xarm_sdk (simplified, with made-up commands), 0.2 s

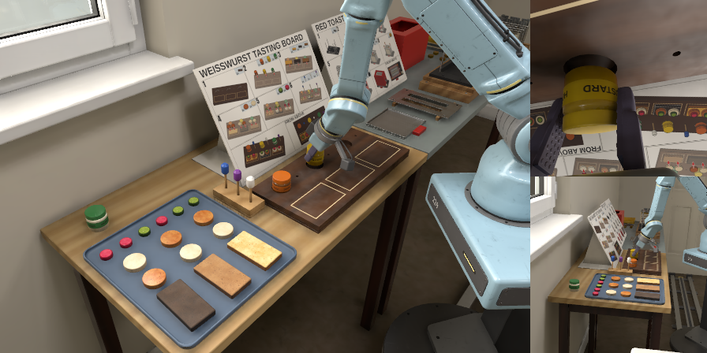R 442 -225 57, 34 -32 -89, 69 73 0, 43. Camera 586 703 647, -3 -82 -57, -100 3 0
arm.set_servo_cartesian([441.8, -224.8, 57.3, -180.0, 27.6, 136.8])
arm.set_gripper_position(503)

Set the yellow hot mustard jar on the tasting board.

arm.set_servo_cartesian([441.8, -224.8, 51.3, -180.0, 27.6, 136.8])
arm.set_gripper_position(414)
